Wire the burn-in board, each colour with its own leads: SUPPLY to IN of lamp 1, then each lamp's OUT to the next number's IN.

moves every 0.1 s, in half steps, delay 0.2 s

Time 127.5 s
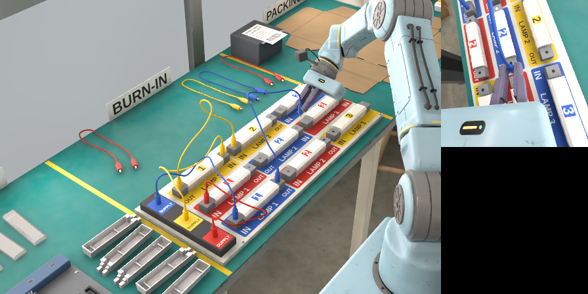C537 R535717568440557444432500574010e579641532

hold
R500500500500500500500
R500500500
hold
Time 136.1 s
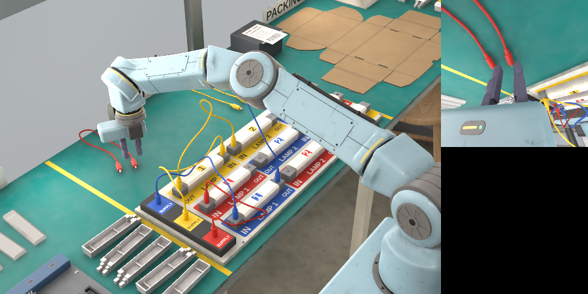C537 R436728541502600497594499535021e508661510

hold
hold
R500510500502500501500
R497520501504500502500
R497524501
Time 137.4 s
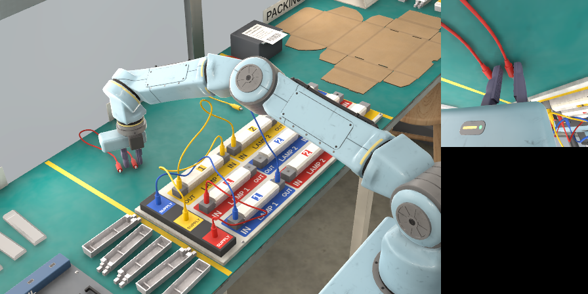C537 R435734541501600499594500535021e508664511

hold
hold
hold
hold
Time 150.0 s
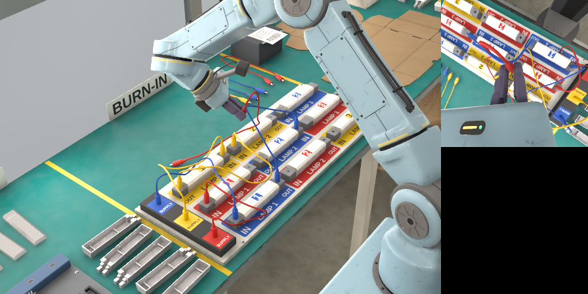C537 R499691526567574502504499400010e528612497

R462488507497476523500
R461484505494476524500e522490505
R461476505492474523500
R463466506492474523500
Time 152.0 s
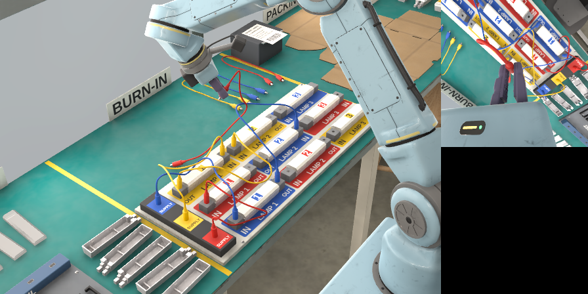C537 R491679527551585512523500403010e535604493

R542514493501526476500e489514512
R542516493501524476500e493516514
R544518494500524475500
R543522491499526477500
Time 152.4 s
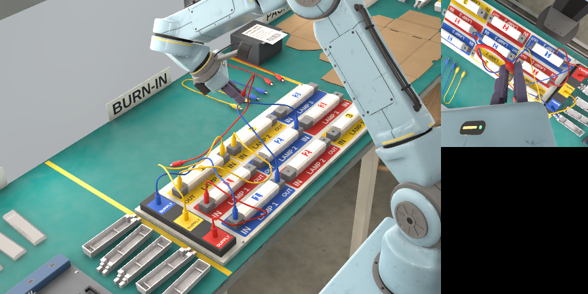C537 R501682525567575502504500400010e532606494

R543522491499526477500
R543522491496524478500
R541532490494524477500
R539542491493524478500
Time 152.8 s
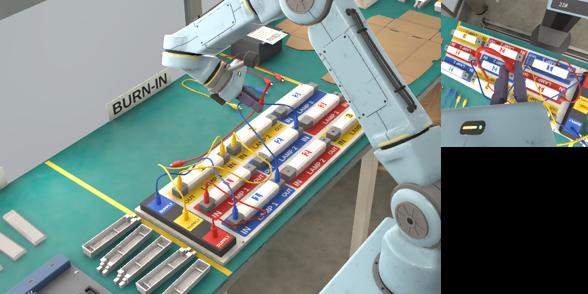C537 R512687524579560485482500402010e530611498

R529548492495520484500
R521546495497514489500
R510528498498506495500
hold
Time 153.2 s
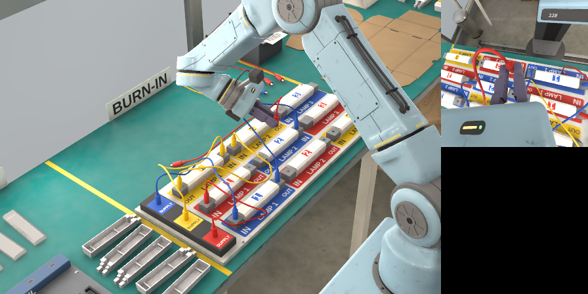C537 R518696522583549472468499405010e528617503

hold
hold
hold
R500526500
R501554498e495536527
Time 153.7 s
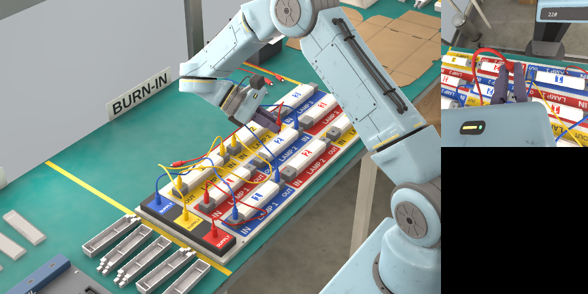C537 R519698522583548470466500406010e527620504

R500572500499500497500e491550534
R502578501
R501568498
R501550498
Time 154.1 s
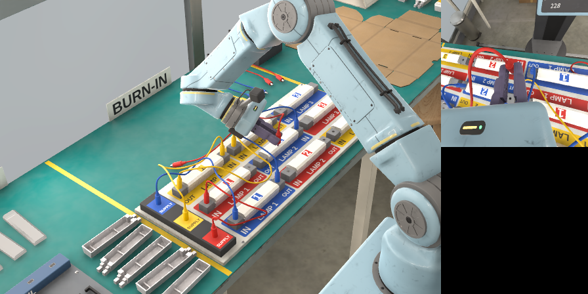C537 R519708522583547470466500406010e526627509

R500528500
hold
hold
hold
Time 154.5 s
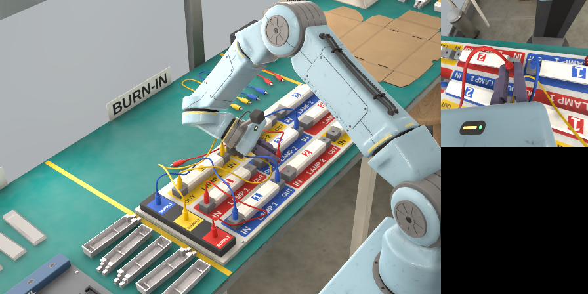C537 R519720522583547470467500406010e524635513

hold
R513504496498500499500
R524506492
R524506492
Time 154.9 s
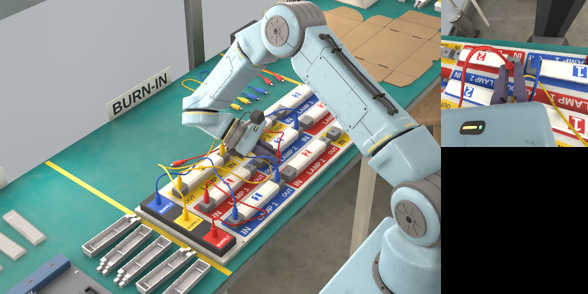C537 R519720522583547470467500406010e524635513

R520504492
R513506496
R507508499
R502508501
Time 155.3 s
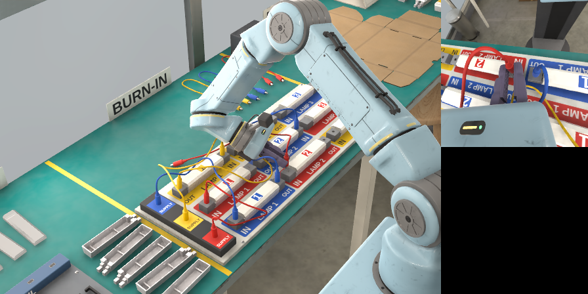C537 R524721520583546470467499406010e526634514

R500508500
R500508500
R500508500
R500508500
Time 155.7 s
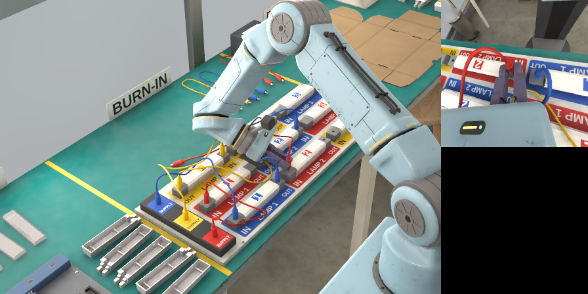C537 R525723520583546470467499406010e526635515

hold
R500504500
R500504500500500500500
hold
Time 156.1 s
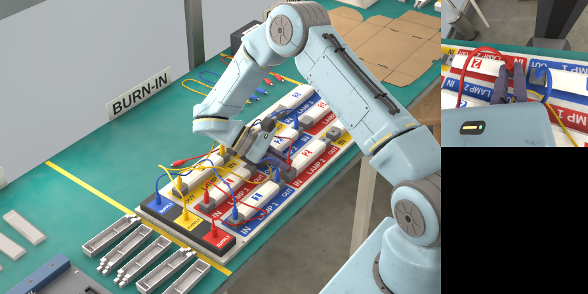C537 R525724520584546470466500406010e526636515

hold
R500502500
R498500499500500500510
R498500499500500500505
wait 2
R500498500
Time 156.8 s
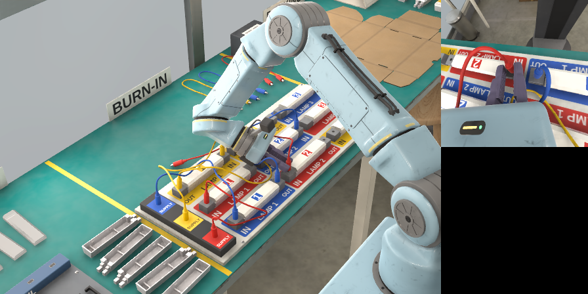C537 R525724520584546470466500406015e526636515

R501494498
R501490498
R500492500
R499494502
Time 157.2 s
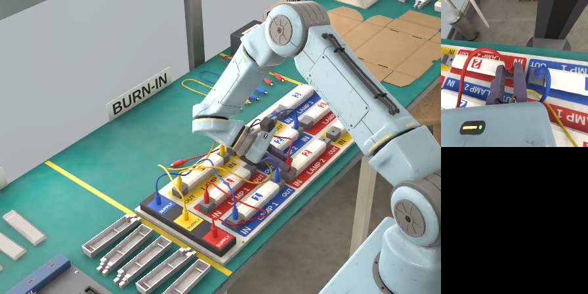C537 R525724520584546470466500406015e526635515

hold
hold
R502500501500500500485
Re506504505
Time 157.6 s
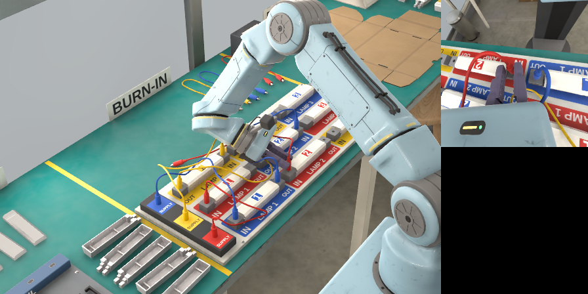C537 R525722520584546470466500406015e526634514

hold
hold
hold
hold
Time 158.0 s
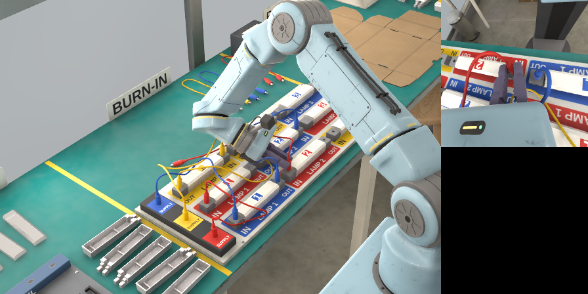C537 R525722520584546470466500406010e527635515

hold
hold
R501504498
R501508498
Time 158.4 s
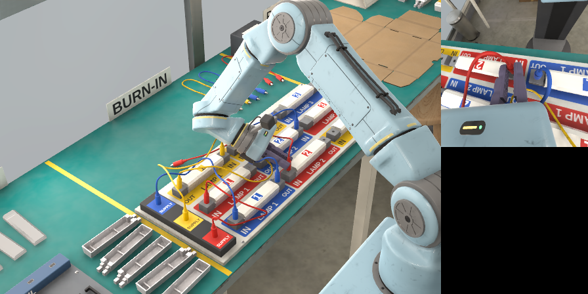C537 R525722520584546470466500406010e527635515

R501516498
R501520498
R501520498
R501516498
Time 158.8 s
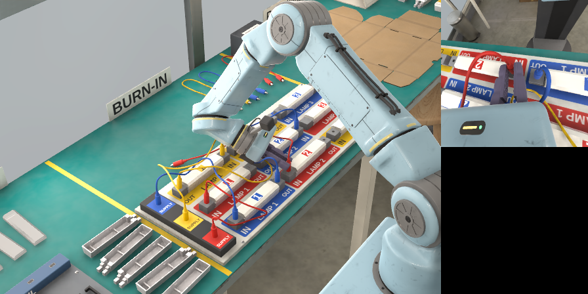C537 R525723520584545470466500406010e526635515

hold
hold
R500508500
R500502500498500504510
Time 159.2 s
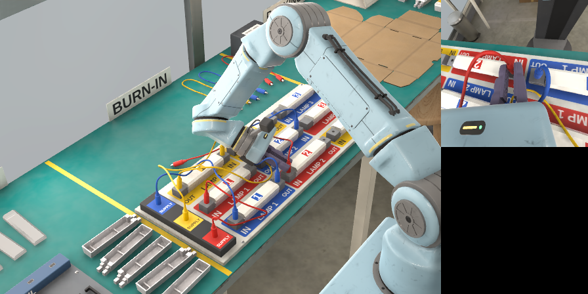C537 R525724520584545470466501406010e526636515

R501500498
hold
hold
R499500502
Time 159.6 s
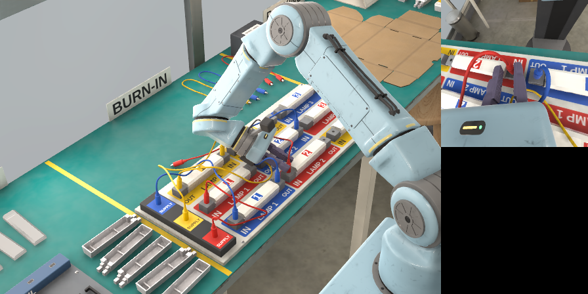C537 R525724520584546470466499406020e526636515

hold
hold
R476480508501500503500
R452458513502498505500
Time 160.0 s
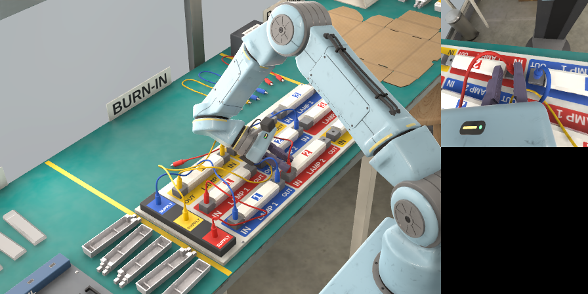C537 R525724520584546470466499406020e526636515

R450432514505496512500
R460414513508494520500
R465404511509492525500e532422465
R467402512508492527500
